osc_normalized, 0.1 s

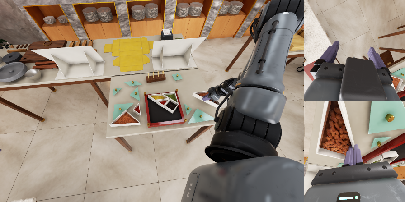R 77 -634 82, 37 -3 -93, 10 100 0, 4. L 774 227 284, 50 0 -87, 0 -100 0, 94. Base. Head -61 58. Camera 193 -60 774, 25 -46 -85, -88 -48 0

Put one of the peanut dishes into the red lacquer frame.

[0.094, 0.132, 0.066, -0.002, 0.003, 0.097, 1.00, 0.000, 0.000, 0.000, 0.000, 0.000, 0.000, -1.00, 0.000, 0.000, 0.000, 0.000, 0.000]
